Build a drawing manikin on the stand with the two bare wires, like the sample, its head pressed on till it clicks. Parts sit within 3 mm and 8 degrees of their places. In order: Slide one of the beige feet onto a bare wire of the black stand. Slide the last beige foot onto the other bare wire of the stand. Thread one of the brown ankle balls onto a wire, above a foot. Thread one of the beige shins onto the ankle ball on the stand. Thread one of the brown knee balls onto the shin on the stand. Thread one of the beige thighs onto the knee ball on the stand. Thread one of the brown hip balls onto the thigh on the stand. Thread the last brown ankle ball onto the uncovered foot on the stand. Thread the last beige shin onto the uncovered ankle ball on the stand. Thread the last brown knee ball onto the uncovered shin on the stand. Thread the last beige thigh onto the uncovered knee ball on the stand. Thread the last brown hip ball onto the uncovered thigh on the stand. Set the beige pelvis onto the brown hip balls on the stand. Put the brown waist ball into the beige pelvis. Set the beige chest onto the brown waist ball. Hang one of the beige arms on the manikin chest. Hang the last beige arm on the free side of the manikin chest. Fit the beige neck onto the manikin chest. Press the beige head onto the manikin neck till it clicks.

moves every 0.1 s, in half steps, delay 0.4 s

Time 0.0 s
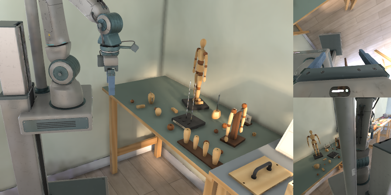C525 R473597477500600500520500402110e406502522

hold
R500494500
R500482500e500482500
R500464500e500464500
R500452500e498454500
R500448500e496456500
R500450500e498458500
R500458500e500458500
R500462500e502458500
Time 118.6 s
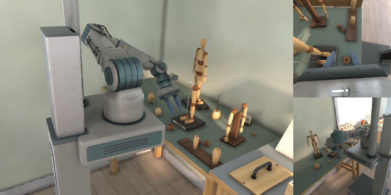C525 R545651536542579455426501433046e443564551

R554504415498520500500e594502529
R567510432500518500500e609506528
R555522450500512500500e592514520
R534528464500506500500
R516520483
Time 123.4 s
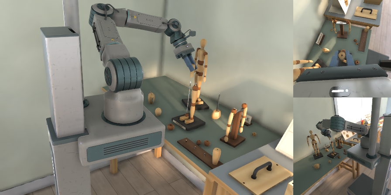C525 R563603559550579464442499419022e453542549

hold
hold
hold
R500502500
R500504500
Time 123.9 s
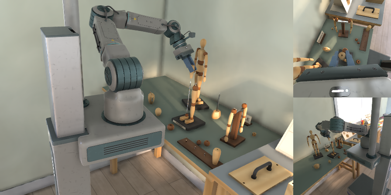C525 R564604560550579465443500418022e453545550

R500506498
R500510498
R500512498
R500512500
R500510500
R500510500
R502512498
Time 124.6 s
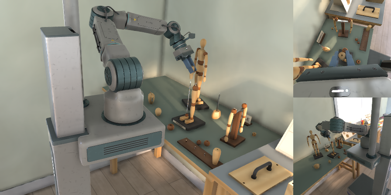C525 R564606560550579465443500418022e453545550

R502512500
R500510500
R500506500
R500504500
hold
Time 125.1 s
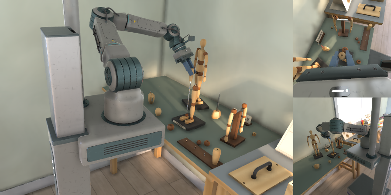C525 R564609560550579465443500418022e453546551

hold
hold
R500524498
R500552498
R500574500
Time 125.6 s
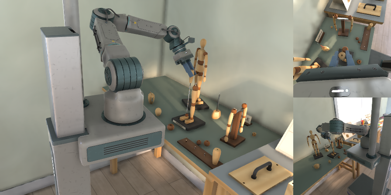C525 R564611560550579464443500418022e453547551

R500586500
R500592500e505550515
R500592500e509554516
R500592500e509552514
R500590500e510550512
